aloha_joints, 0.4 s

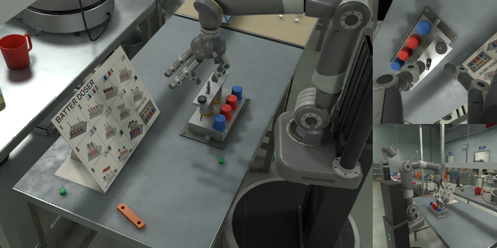R joints 10 -9 8 108 -29 97 -52, 434 -4 1047, -1 -1 -100, 94 35 -1, 36, tips 0 -31 176, 30 123 159, 0 29 178, -30 125 157. Torso joints 574. Base. Camera 371 1246 2017, 7 -72 -69, -99 -13 3
[0.166, -0.153, 0.142, 1.885, -0.503, 1.696, -0.901, 0.24, 0.000, -0.031, 0.176, 0.030, 0.123, 0.159, 0.000, 0.029, 0.178, -0.030, 0.125, 0.157, 0.574, 0.000, 0.000, 0.000]

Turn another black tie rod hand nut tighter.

[0.129, -0.124, 0.168, 1.975, -0.429, 1.530, -0.904, 0.24, 0.000, -0.031, 0.176, 0.030, 0.125, 0.157, 0.000, 0.028, 0.178, -0.030, 0.124, 0.157, 0.574, 0.000, 0.000, 0.000]
